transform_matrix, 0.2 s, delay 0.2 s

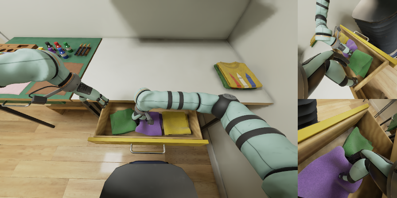R 409 32 703, -1 -41 -91, 0 91 -41, 24, tips 13 20 104, 18 56 106, 3 58 106. L 419 223 862, 0 20 -98, 0 98 20, 46, tips 13 -10 104, 18 -68 105, 3 -68 105. Base. Head 0 41. Camera 218 1 1226, 54 0 -84, 0 -100 0
right matrix: -1.000 -0.002 -0.006 0.409 0.001 0.914 -0.406 0.032 0.006 -0.406 -0.914 0.703; gripper: 0.024; thumb: 0.013 0.020 0.104; index: 0.018 0.056 0.106; middle: 0.003 0.058 0.106
left matrix: -1.000 -0.003 0.003 0.419 -0.002 0.980 0.201 0.223 -0.003 0.201 -0.980 0.862; gripper: 0.046; thumb: 0.013 -0.010 0.104; index: 0.018 -0.068 0.105; middle: 0.003 -0.068 0.105
base: 0.000 0.000 0.000
head: 0.001 0.722

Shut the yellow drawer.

right matrix: -1.000 -0.002 -0.006 0.409 0.001 0.914 -0.407 0.034 0.006 -0.407 -0.914 0.709; gripper: 0.037; thumb: 0.013 0.014 0.104; index: 0.018 0.064 0.105; middle: 0.003 0.064 0.106
left middle: 0.003 -0.069 0.105
head: 0.000 0.722
